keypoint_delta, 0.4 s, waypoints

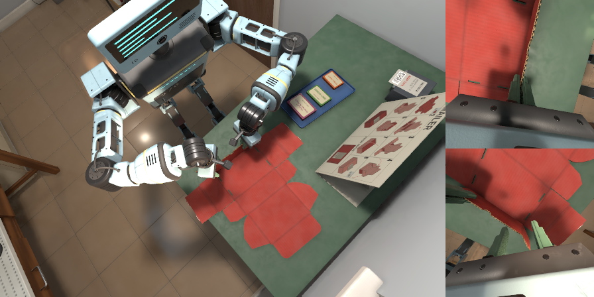R -164 841 223, 12 99 2, -10 4 -99, 48. L -62 908 331, -20 97 -15, -60 1 80, 3. Base. Camera 966, -16 93 33, 99 16 0

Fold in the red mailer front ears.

R411531532476498515548496528 L500508500502500497497500505 B500500500
